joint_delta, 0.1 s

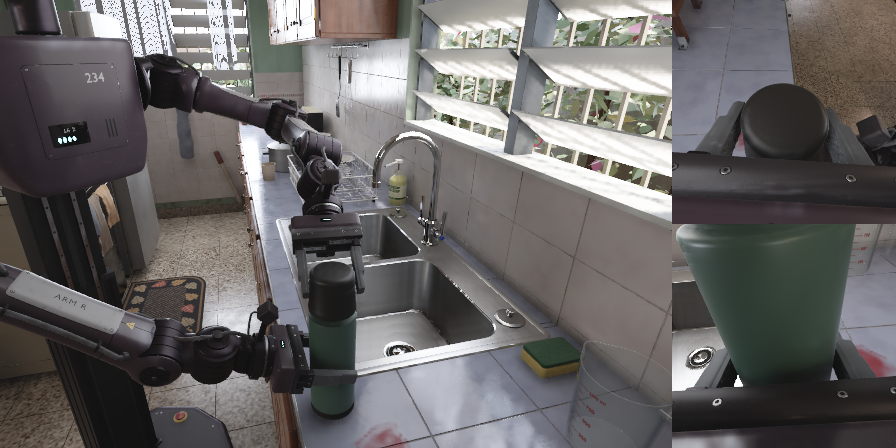R joints 59 20 -108 60 24 1 77, 669 39 96, 68 68 -26, 71 -71 0, 73. L joints 65 39 -73 86 -30 -4 70, 663 22 245, 53 -66 -52, -78 -63 0, 71. Torso joints 892. Camera 929 -416 569, -47 79 -40, 86 51 0

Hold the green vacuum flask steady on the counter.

R501503500504501501499490 L533492474450476605459490 T498
